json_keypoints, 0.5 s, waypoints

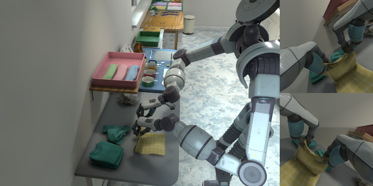R 632 116 898, 36 14 -92, 90 22 38, 0, tips 21 46 154, 31 61 155, 6 61 154. L 631 237 894, 36 -13 -93, -90 20 -38, 0, tips 20 -48 154, 31 -64 155, 6 -63 154. Base. Camera 456 1285 1892, 13 -82 -56, -99 -15 -1
{"right": {"points": [589.1, 100.1, 1008.4, 623.2, 114.2, 893.7, 641.1, 118.6, 901.3], "thumb": [20.9, 45.9, 154.2], "index": [30.7, 61.4, 154.6], "middle": [5.6, 61.0, 153.7]}, "left": {"points": [588.0, 252.0, 1004.8, 621.9, 238.8, 890.0, 640.0, 234.8, 897.6], "thumb": [20.4, -47.5, 153.5], "index": [30.6, -63.9, 155.3], "middle": [5.6, -63.2, 154.0]}, "base": [0.0, 0.0, 0.000]}

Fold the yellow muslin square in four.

{"right": {"points": [559.9, 97.7, 987.2, 599.7, 110.9, 874.3, 617.5, 115.2, 882.9], "thumb": [24.9, 82.1, 138.7], "index": [28.0, 39.1, 144.7], "middle": [6.6, 52.7, 149.2]}, "left": {"points": [557.8, 253.3, 984.2, 597.6, 241.4, 871.2, 615.5, 237.4, 879.7], "thumb": [25.0, -81.2, 139.2], "index": [28.2, -39.3, 144.4], "middle": [6.2, -53.6, 149.0]}}
